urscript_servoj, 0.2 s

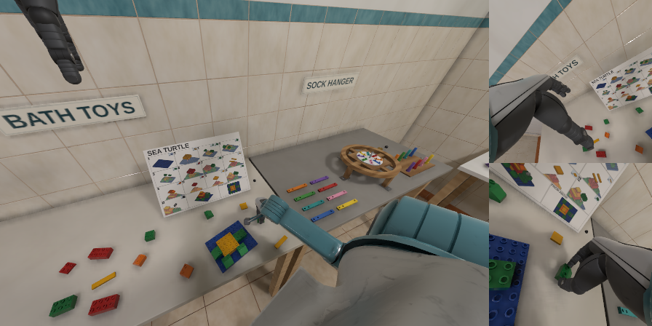R joints -8 26 -3 116 -2 -75 48, 384 -364 22, 0 0 -100, 83 -55 0, 14, tips 16 27 124, 16 68 125, 7 44 67. L joints 122 -5 -57 62 64 -114 59, 472 -32 598, 0 0 -100, -100 0 0, 96, tips 15 12 123, 21 -106 124, 4 -106 125. Torso joints 385. Base. Camera 111 -55 634, 61 -50 -62, -63 -77 0
servoj([-0.1479, 0.4565, -0.0465, 2.0311, -0.0383, -1.3035, 0.8445]) # right
rq_move(217) # right
set_thumb([0.016, 0.027, 0.124]) # right
set_index([0.016, 0.068, 0.125]) # right
set_middle([0.007, 0.044, 0.067]) # right
servoj([2.1268, -0.0843, -0.9977, 1.0829, 1.1197, -1.9893, 1.0223]) # left
rq_move(0) # left
set_thumb([0.015, 0.012, 0.123]) # left
set_index([0.021, -0.106, 0.124]) # left
set_middle([0.004, -0.106, 0.125]) # left
set_torso([0.385])
set_base([0.000, 0.000, 0.0000])

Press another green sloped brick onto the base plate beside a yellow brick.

servoj([-0.1438, 0.4732, -0.0474, 2.0751, -0.0099, -1.3345, 0.8191]) # right
rq_move(255) # right
set_thumb([0.017, 0.039, 0.121]) # right
set_index([0.017, 0.055, 0.122]) # right
set_middle([0.007, 0.044, 0.065]) # right
